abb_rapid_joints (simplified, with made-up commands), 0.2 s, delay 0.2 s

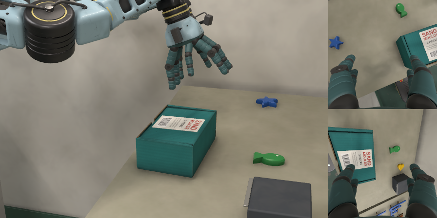R joints 75 1 -71 72 49 -94 67, 569 45 992, 38 -2 -93, 92 -6 38, 112, tips 19 -66 131, 19 66 131, -19 66 131, -19 -66 131. L joints 30 50 -26 111 55 -86 100, 526 258 941, 39 -17 -91, -40 -92 0, 112, tips 19 66 131, 19 -66 131, -19 -66 131, -19 66 131. Torso joints 711. Base. Camera 787 -1004 1346, -26 89 -38, 96 27 -1
T_ROB_R: MoveAbsJ [75.5,0.8,-70.8,71.8,48.8,-94.3,66.6], v10, fine, tool0;
T_ROB_R: g_MoveTo 111.7;
T_ROB_R: Set_thumb [18.6,-66.4,131.2];
T_ROB_R: Set_index [18.6,66.3,130.8];
T_ROB_R: Set_middle [-18.6,66.0,131.2];
T_ROB_R: Set_ring [-18.6,-65.6,130.9];
T_ROB_L: MoveAbsJ [29.7,49.9,-25.6,110.5,55.4,-85.6,100.4], v10, fine, tool0;
T_ROB_L: g_MoveTo 111.7;
T_ROB_L: Set_thumb [18.8,66.4,131.3];
T_ROB_L: Set_index [18.6,-66.1,131.0];
T_ROB_L: Set_middle [-18.6,-66.2,131.0];
T_ROB_L: Set_ring [-18.6,66.3,131.3];
Set_torso [711.3];
Set_base [0.0,0.0,0.0];

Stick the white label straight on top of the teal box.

Stop;
